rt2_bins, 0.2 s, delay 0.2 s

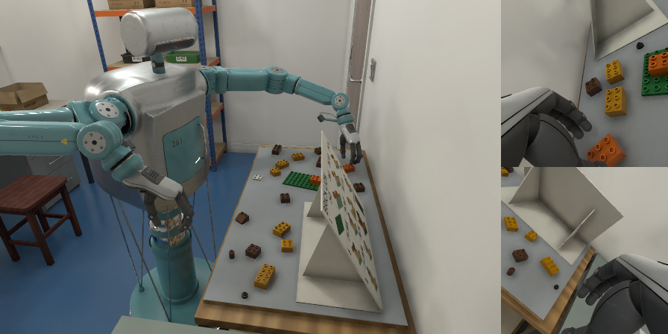R 373 -370 226, 0 -1 -100, 97 26 0, 43, tips 15 18 125, 21 76 125, 4 76 125. L 612 397 69, 0 0 -100, -73 68 0, 42, tips 15 -18 124, 21 -75 126, 4 -75 125. Base. Camera 797 -807 659, -40 79 -47, 90 44 -4

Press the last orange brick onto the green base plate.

0 128 128 128 128 128 128 140 128 128 128 128 128 128 128 128 128 128 128 120 128 128 128 152 128 125 128 128 131 128 128 130 128 128 128 128
